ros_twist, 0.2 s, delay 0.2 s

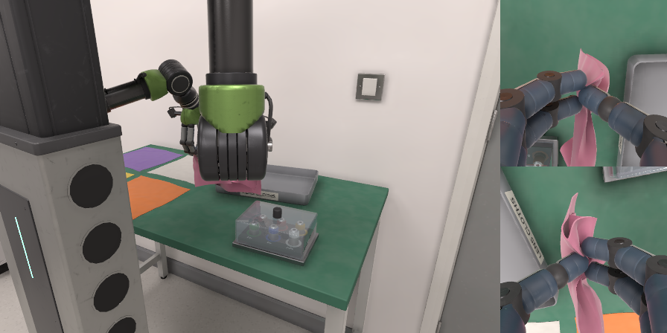R 371 -51 170, -1 0 -100, -100 -7 1, 0, tips 0 -5 141, 12 7 143, -12 7 144. L 346 125 170, 0 0 -100, 99 14 0, 0, tips 0 5 142, 12 -6 144, -12 -8 144. Base. Camera -339 -539 469, 78 53 -35, 56 -83 0

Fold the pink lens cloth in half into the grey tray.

right_twist: {linear: {x: 0.126, y: -0.048, z: -0.002}, angular: {x: 0.01, y: 0.01, z: -0.05}}
right_gripper: {position: 0.000}
right_thumb: {thumb_x: 0.000, thumb_y: 0.000, thumb_z: 0.000}
right_index: {index_x: 0.000, index_y: 0.000, index_z: 0.000}
right_middle: {middle_x: 0.000, middle_y: 0.000, middle_z: 0.000}
left_twist: {linear: {x: 0.103, y: -0.052, z: 0.001}, angular: {x: 0.00, y: 0.01, z: 0.09}}
left_gripper: {position: 0.000}
left_thumb: {thumb_x: 0.000, thumb_y: 0.000, thumb_z: 0.000}
left_index: {index_x: 0.000, index_y: 0.000, index_z: 0.000}
left_middle: {middle_x: 0.000, middle_y: 0.000, middle_z: 0.000}
cmd_vel: {linear: {x: 0.000, y: 0.000}, angular: {z: 0.00}}
